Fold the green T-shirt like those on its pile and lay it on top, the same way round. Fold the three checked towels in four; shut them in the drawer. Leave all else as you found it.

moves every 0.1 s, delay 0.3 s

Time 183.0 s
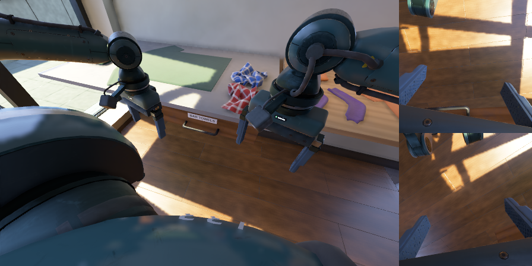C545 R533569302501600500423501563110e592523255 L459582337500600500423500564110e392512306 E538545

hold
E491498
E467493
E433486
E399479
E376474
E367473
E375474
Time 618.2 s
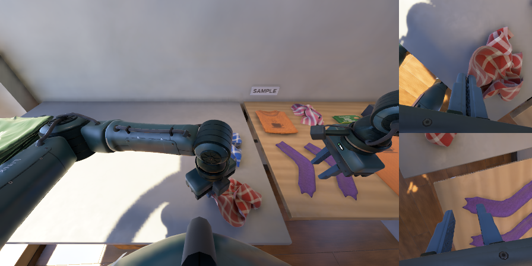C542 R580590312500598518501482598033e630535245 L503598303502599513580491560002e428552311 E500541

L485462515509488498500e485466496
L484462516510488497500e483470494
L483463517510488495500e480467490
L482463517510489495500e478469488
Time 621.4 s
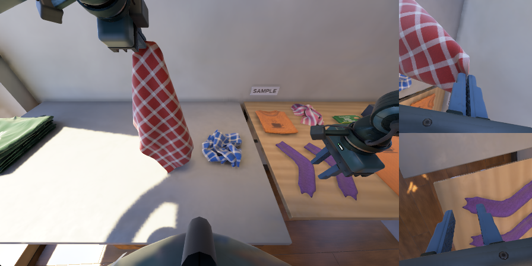C542 R580590312500598518501482598033e630536245 L465521353501558582501418558002e395515294 E500541

hold
hold
hold
hold
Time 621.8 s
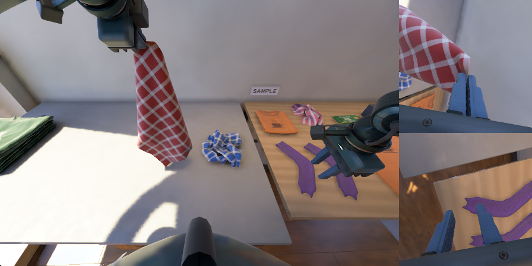C542 R580590312500598518501482598033e630536245 L465521353501558582501418558002e395515294 E500541

hold
hold
hold
hold
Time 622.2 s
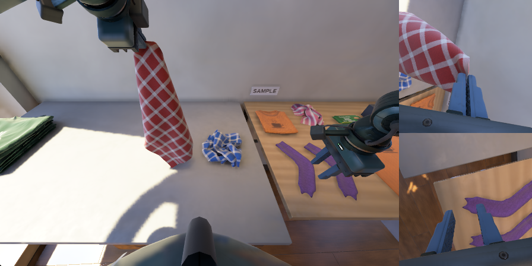C542 R580590312500598518501482598033e630536245 L465521353501558582501418558002e395515294 E500541

hold
hold
hold
hold
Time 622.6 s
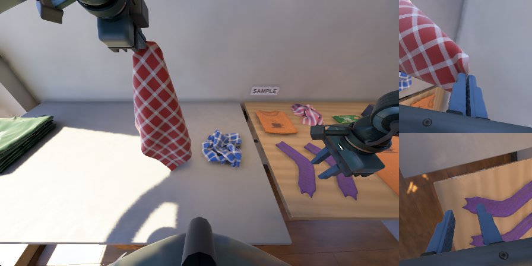C542 R580590312500598518501482598033e630536245 L465521353501558582501418558002e395515294 E500541

hold
hold
hold
hold
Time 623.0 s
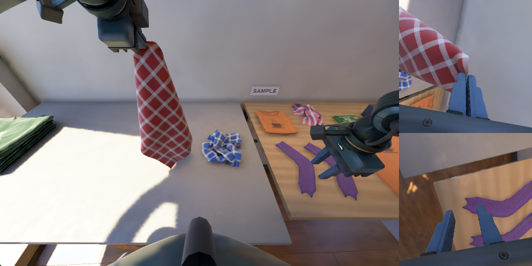C542 R580590312500598518501482598033e630536245 L465521353501558582501418558002e395515294 E500541

hold
hold
hold
hold
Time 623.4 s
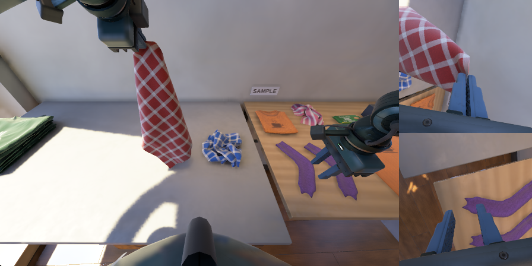C542 R580590312500598518501482598033e630536245 L465521353501558582501418558002e395515294 E500541

hold
hold
hold
hold
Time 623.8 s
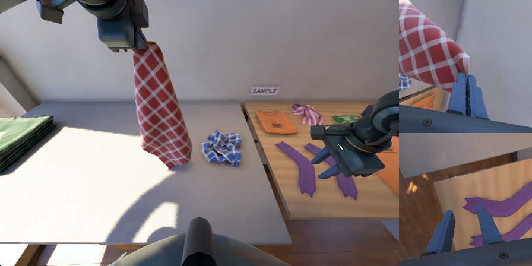C542 R580590312500598518501482598033e630536245 L465521353501558582501418558002e395515294 E500541

hold
hold
hold
hold
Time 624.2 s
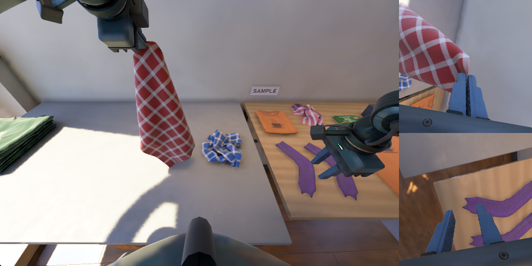C542 R580590312500598518501482598033e630536245 L465521353501558582501418558002e395515294 E500541

hold
hold
hold
hold
